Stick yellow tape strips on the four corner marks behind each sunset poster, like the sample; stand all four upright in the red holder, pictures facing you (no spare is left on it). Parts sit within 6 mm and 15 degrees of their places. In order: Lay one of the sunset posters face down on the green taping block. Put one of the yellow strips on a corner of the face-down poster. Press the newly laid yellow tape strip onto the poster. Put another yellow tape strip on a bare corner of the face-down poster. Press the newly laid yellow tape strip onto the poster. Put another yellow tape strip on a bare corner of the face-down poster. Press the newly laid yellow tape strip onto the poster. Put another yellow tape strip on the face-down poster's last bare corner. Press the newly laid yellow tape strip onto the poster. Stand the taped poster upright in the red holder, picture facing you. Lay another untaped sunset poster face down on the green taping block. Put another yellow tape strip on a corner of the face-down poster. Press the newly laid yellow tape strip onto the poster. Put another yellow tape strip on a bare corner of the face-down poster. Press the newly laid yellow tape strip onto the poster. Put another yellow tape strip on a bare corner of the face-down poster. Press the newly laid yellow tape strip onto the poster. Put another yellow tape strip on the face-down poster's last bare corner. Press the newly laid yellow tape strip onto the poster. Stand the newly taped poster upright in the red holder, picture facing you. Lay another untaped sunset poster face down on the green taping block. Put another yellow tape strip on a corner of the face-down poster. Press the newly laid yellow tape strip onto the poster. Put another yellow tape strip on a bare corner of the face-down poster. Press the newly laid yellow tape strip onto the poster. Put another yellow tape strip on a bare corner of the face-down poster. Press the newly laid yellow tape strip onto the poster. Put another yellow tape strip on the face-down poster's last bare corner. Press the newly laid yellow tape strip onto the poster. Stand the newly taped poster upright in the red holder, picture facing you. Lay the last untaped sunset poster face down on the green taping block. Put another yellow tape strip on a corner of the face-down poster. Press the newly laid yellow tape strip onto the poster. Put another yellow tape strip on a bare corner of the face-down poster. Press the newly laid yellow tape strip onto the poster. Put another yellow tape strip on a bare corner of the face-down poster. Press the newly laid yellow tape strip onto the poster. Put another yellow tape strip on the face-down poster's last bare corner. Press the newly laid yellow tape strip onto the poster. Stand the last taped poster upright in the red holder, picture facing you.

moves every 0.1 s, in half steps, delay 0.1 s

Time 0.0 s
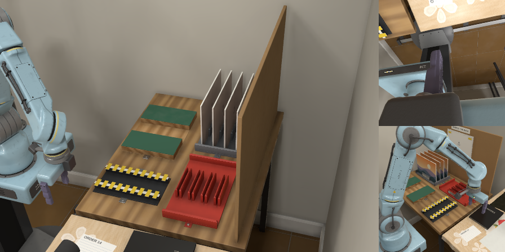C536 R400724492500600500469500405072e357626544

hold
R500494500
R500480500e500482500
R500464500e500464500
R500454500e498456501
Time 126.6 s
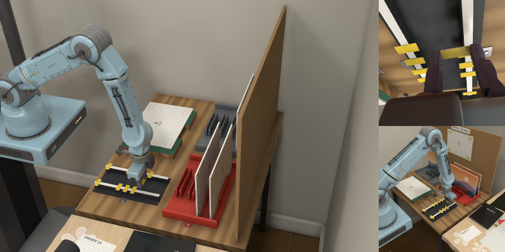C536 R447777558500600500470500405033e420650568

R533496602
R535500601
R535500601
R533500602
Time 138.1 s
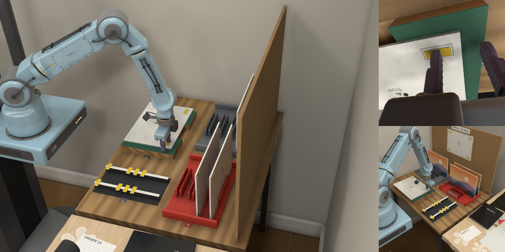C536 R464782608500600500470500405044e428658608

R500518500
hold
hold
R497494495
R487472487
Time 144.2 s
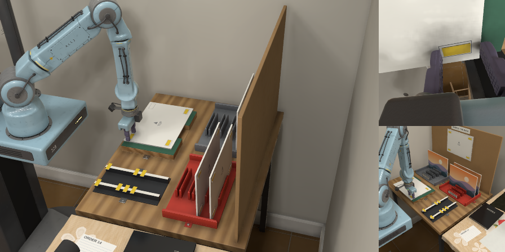C536 R428781625500600500470500405044e420649621

R491504470
R496510490
R500516500
R500520500
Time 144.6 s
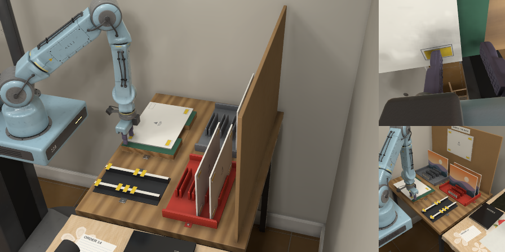C536 R426782620500600500470500405044e421650618

R500518500
hold
hold
R500496496
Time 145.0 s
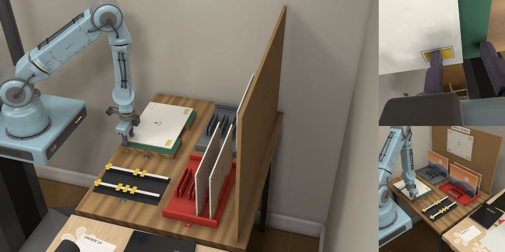C536 R426783620500600500470500405044e422650618

R500476486
R500472451
R498480417
R500492398
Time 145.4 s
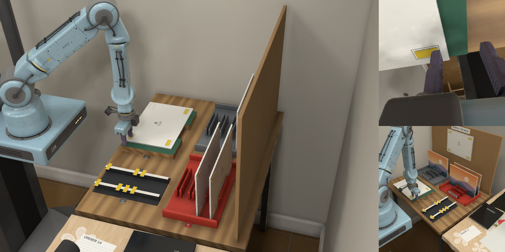C536 R426778610500600500469500405044e420646609

R498498395
R497500393
R499500392
R499500397
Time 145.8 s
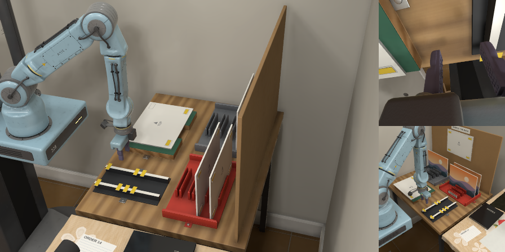C536 R426778586500600500470500405044e420645587

R499500397
R498500395
R498500398
R498500417
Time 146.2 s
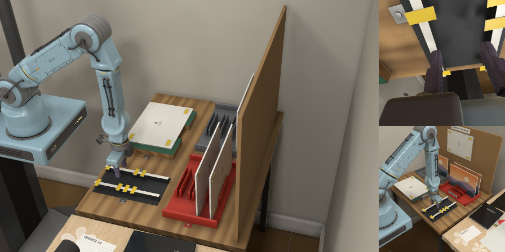C536 R425778564500600500469500405044e416646567

R499500442
R498500471
R501500490
hold
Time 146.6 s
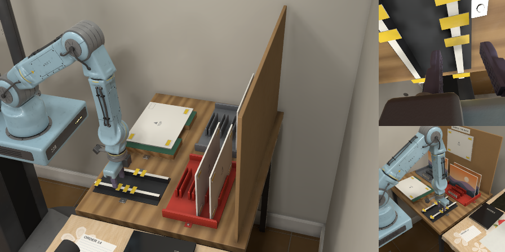C536 R425778556500600500469500405044e413646561

hold
R497516502
R494532501
R496536500
